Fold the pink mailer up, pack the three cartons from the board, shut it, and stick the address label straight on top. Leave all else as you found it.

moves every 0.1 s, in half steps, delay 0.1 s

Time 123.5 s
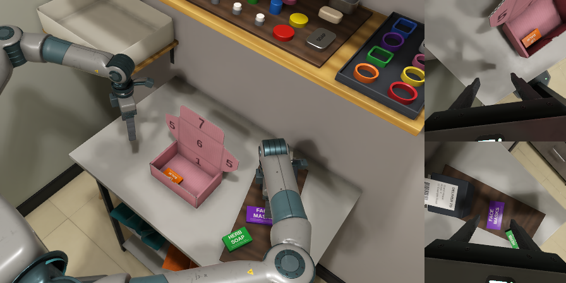C551 R561758396512599498490500401088e547681312 L441751462498600496537497407090e358676476

hold
R498534498500500500497
R499572496
R499604496500500500497
R498606498
R498588498502500500497
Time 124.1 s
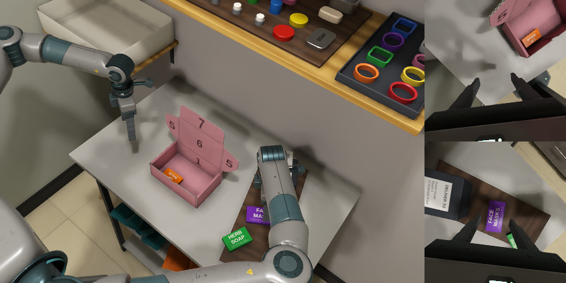C551 R561768396512599498490499401082e547686313 L440751462498600496537497407090e358676476

R496564498
R496536498500500500497
hold
hold
hold
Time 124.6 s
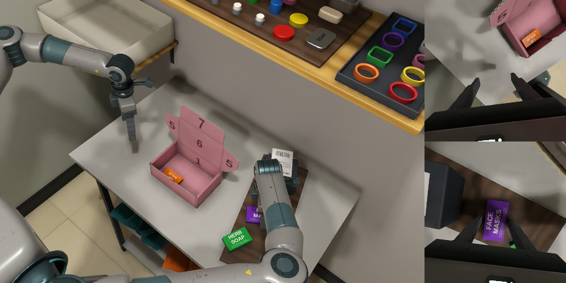C551 R561781395512599498490499401076e547692314 L441750462498600496537497407090e358676476

R498496498500498498497
R498496498500498498496
R500496498500500500497
R498498500
R498498500500500500497
